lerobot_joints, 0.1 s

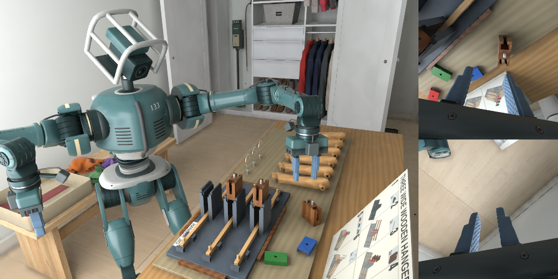R joints 126 75 -114 114 -78 96 -52, 384 -357 170, 1 -1 -100, 100 0 1, 26. L joints 106 52 -100 72 101 -89 3, 557 362 178, 10 -8 -99, 30 95 -4, 46. Torso joints 348. Base. Camera 1189 -259 678, -82 40 -40, 46 89 -6
{"right_j1.pos": 125.5, "right_j2.pos": 74.8, "right_j3.pos": -114.2, "right_j4.pos": 114.2, "right_j5.pos": -78.3, "right_j6.pos": 95.7, "right_j7.pos": -52.2, "right_grip.pos": 23, "left_j1.pos": 106.5, "left_j2.pos": 52.0, "left_j3.pos": -99.5, "left_j4.pos": 72.3, "left_j5.pos": 100.8, "left_j6.pos": -89.3, "left_j7.pos": 2.6, "left_grip.pos": 42, "t1.pos": 347.6, "forward.pos": 0.0, "left.pos": 0.0, "turn_left.pos": 0.0}

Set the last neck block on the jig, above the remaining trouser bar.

{"right_j1.pos": 125.6, "right_j2.pos": 74.8, "right_j3.pos": -114.1, "right_j4.pos": 114.1, "right_j5.pos": -78.3, "right_j6.pos": 95.8, "right_j7.pos": -52.3, "right_grip.pos": 23, "left_j1.pos": 103.0, "left_j2.pos": 48.4, "left_j3.pos": -104.8, "left_j4.pos": 64.9, "left_j5.pos": 100.2, "left_j6.pos": -87.8, "left_j7.pos": 7.4, "left_grip.pos": 42, "t1.pos": 347.1, "forward.pos": 0.0, "left.pos": 0.1, "turn_left.pos": 0.0}
